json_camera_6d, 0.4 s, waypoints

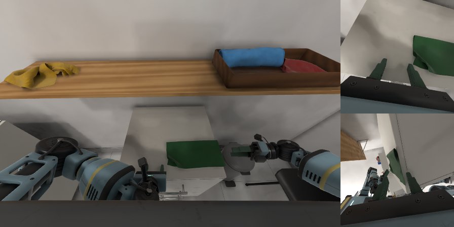R 309 188 554, -95 13 27, 29 63 72, 48. L -69 238 502, 1 -1 100, 100 0 -1, 56. Base. Head 0 49. Camera 1323, 0 -66 -75
{"right": {"position": [0.309, 0.188, 0.554], "rotation": [0.076, -0.766, 0.638, 0.288, 0.630, 0.722], "gripper": 0.048}, "left": {"position": [-0.069, 0.238, 0.502], "rotation": [0.004, -1.000, -0.006, 1.000, 0.004, -0.006], "gripper": 0.056}, "base": [0.000, 0.000, 0.000], "head": [0.002, 0.851]}

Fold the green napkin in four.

{"right": {"position": [0.272, 0.165, 0.539], "rotation": [0.071, -0.774, 0.629, 0.423, 0.595, 0.683], "gripper": 0.038}, "left": {"position": [-0.072, 0.226, 0.489], "rotation": [-0.027, -1.000, 0.011, 1.000, -0.027, -0.008], "gripper": 0.053}, "base": [0.000, 0.000, 0.000], "head": [0.002, 0.849]}
